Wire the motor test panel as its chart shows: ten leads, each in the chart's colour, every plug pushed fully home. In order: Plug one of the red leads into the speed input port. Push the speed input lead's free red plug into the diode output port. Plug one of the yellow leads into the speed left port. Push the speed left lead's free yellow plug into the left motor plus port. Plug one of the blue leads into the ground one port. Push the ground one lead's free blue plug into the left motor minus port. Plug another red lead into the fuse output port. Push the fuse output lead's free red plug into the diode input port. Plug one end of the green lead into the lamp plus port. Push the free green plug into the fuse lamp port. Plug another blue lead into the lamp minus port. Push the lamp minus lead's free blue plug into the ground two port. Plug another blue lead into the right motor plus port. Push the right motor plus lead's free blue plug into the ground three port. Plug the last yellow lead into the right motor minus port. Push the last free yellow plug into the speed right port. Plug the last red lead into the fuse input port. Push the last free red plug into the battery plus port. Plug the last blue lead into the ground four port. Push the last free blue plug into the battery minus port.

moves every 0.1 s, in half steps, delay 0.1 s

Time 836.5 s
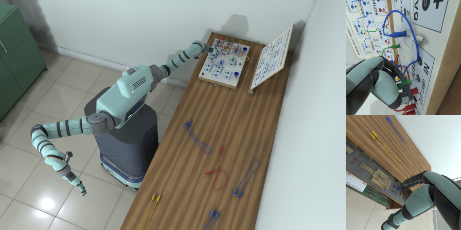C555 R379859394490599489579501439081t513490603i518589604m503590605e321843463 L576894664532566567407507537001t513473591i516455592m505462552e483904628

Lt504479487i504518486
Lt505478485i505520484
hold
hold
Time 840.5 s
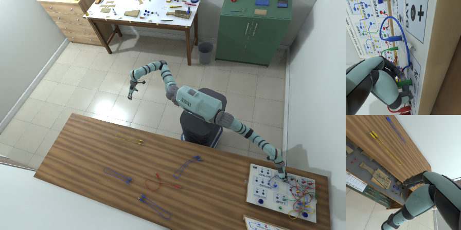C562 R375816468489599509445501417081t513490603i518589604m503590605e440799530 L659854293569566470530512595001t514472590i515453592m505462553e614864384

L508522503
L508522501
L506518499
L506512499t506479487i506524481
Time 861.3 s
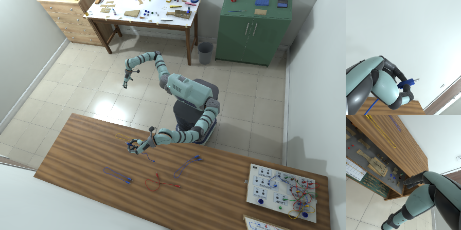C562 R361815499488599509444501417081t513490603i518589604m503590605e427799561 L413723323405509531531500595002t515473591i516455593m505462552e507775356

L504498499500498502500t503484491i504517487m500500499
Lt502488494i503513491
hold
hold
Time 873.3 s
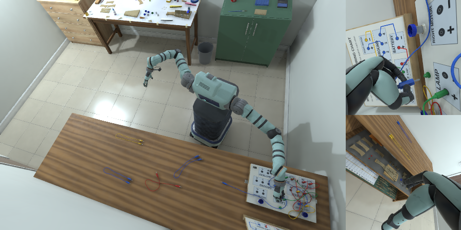C562 R408815499488599509444501417081t513490603i518589604m503590605e473799561 L635834259555567451566500575002t515474591i516456593m505462551e644821366

L507512511498500502500
L512530520496500501500
L508542517
L505546509
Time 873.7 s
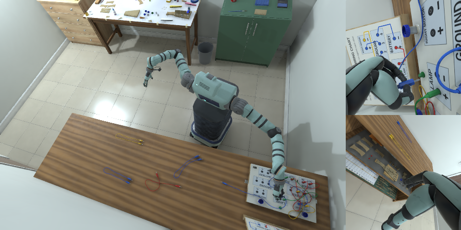C562 R408815499488599509444501417081t513490603i518589604m503590605e473799561 L636839262555567450566502575002t515474591i516456593m505462551e646823368

L502538502
L500526500
L501516496
L503506492
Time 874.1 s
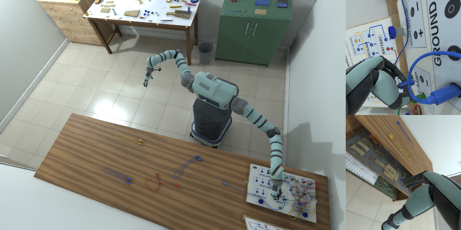C562 R407815499488599509444501417081t513490603i518589604m503590605e473799561 L636848262555567450566502575002t515474591i516456593m505462551e646828370

L503504492
L503506492
L503504496
L499502504
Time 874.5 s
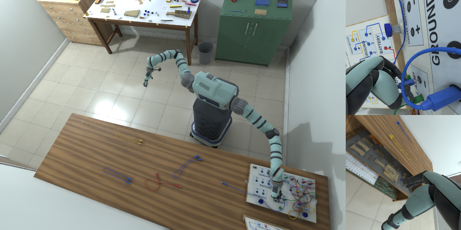C562 R407815499488599509444501417081t513490603i518589604m503590605e473799561 L637849260555567450566502575002t514474591i516456593m505462551e645829369

L499502506t502487494m500500501
L499504504t502486493i503514490
Lt503484491i504516488
Lt503481490i504518486
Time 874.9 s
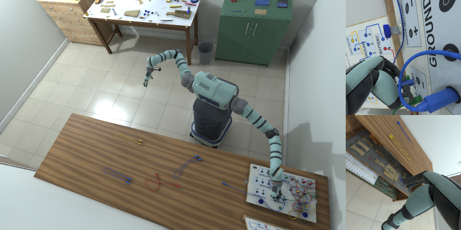C562 R407815499488599509444501417081t513490603i518589604m503590605e473799561 L636850260555567450566502575002t514474591i516456593m505462552e645829369

Lt504479488i505519484
Lt504477486i505521482
L502502502t505476484i506522480
L503506504
L505510507
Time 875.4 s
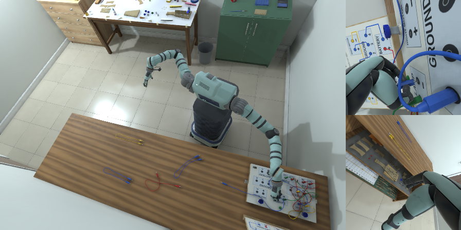C562 R407815499488599509444501417081t513490603i518589604m503590605e473799561 L636850260555567450566502575002t514474591i516456593m505462552e645829369

L505512505
L505514505
L505518505
L508522503
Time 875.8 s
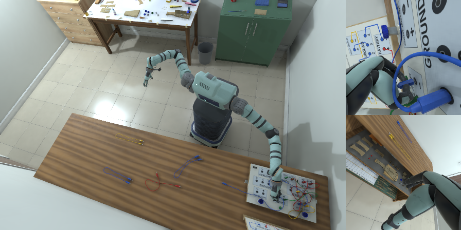C562 R407815499489599509444501417081t513490603i518589604m503590605e473799561 L637851261555567449566502575002t514473590i515455593m505462552e645830370

L508524503
L510524503
L508518503
L506516501
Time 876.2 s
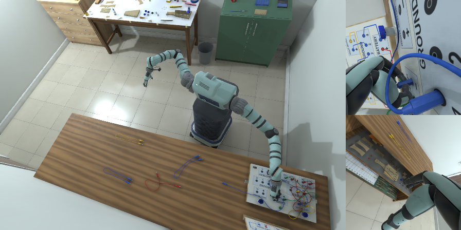C562 R407816499489599509444501417081t513490603i518589604m503590605e473799561 L637853261555566449566503575001t513472590i515454593m505462552e645831370

L506512501
L506508501
hold
L506508503
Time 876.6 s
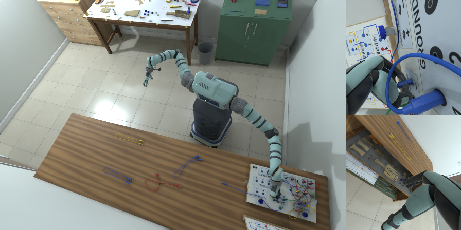C562 R407816499489599509444501417081t513490603i518589604m503590605e473799561 L637853261555567450566502575001t513472590i515454593m505462552e645831370

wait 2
L504504503t502488494i503514491
L501502504t499500500i500501500
Lt500501500i500499500
L504502503t501502500i500498500
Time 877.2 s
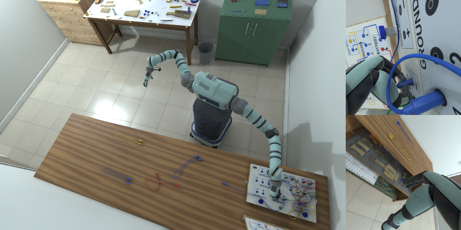C562 R407815499488599509444501417081t513490603i518589604m503590605e473799561 L637853261555567450566502575002t513473590i515453594m505462552e645831370

Lt501502500i500499500
L500494502t501503500i500498500
L493478509t500508501i499490498m500501504
L482458518498500502500t500507500i499488497m500502506
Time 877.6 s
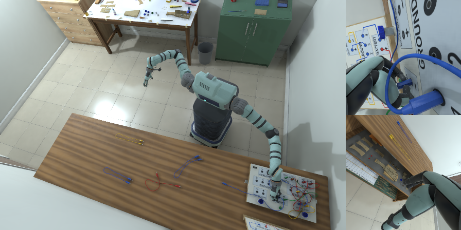C562 R408815499488599509444501417081t513490603i518589604m503590605e473799561 L636853261555567450566502575007t514476590i515450594m505462552e645831370

L462438529495498507500t500503500i499492498m500501507e509494507
L445422535490496515500t501499500i500498500m500500505e505502507
L435424536482496526500i500501500m500500504
L429434533477496539500
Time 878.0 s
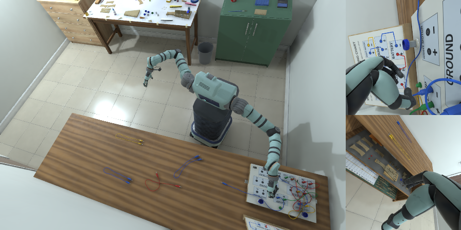C562 R407815499488599509444501417081t513490603i518589604m503590605e473799561 L627839267550568447564512576015t514480591i514441592m505463560e647830372

L432446529476500547500m500500502
L434458526477506549500
L437468522483512550500
L441476518487516549500
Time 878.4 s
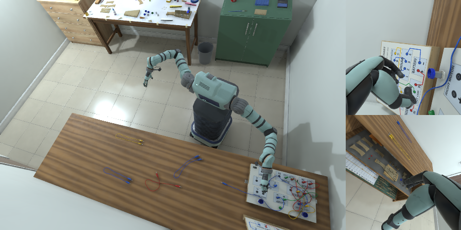C562 R407815499488599509444501417081t513490603i518589604m503590605e473799561 L610828273524571434555546570014t514479591i514442592m505464562e646838375

L441482516494522548500
L444488515502526547500
L446494513508528545500
L446500509515530542500
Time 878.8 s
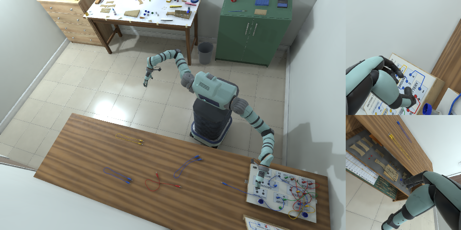C562 R407815499488599509444501417081t513490603i518589604m503590605e473799561 L596825276486572432545565561014t515479591i514442592m505463562e643845376

L447504507523530537500e492492485
L451506508528530534500
L451512506535528529500
L451516504539526523500
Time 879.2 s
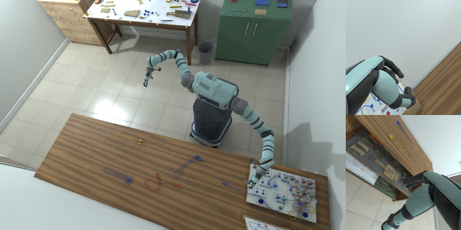C562 R407815499488599509444501417081t513490603i518589604m503590605e473799561 L583827278453575453540566564014t515479591i514442592m505463562e641843373

L453518504544522520500
L455524504547518514500
L457530502549514509500
L459534503552510505500
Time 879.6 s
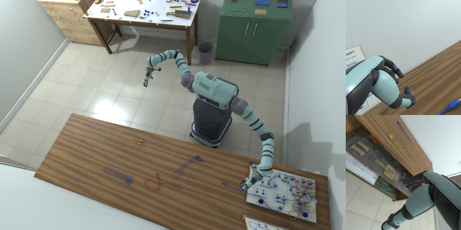C562 R407815499488599509444501417081t513490603i518589604m503590605e473799561 L572833280438577489544546577014t515479591i514442592m505463562e637838365

L463542503552506501500
L467548504551500497500
L471554504545498496500
L477554503535496495500
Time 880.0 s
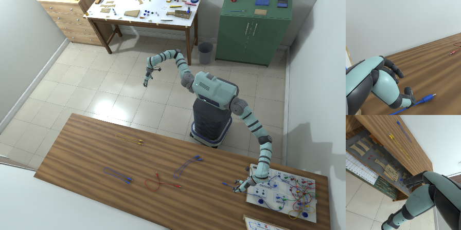C562 R407815499488599509444501417081t513490603i518589604m503590605e473799561 L563844281437575522546513588014t515479591i514442592m505463562e631832358

L485546504519496494500
L493534505506498497500
L497516504
hold
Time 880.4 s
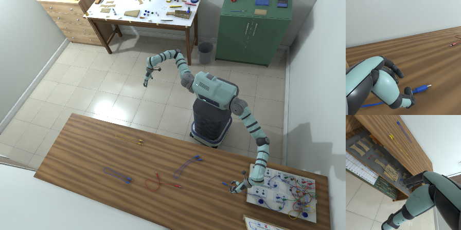C562 R407815499488599509444501417081t513490603i518589604m503590605e473799561 L560853282439573531544500590014t515479591i514442592m505463562e627834356

hold
hold
L480512512500498500500t500502500i500498500
L463526521500496500500
L463528521
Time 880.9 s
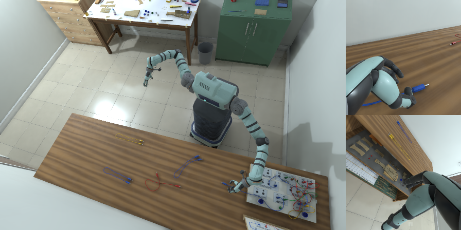C562 R407815499488599509444501417081t513490603i518589604m503590605e473799561 L557856284439573530543500590015t514480591i514441592m505463562e626835356

L469522518
L478518513
L487518508
L493514505
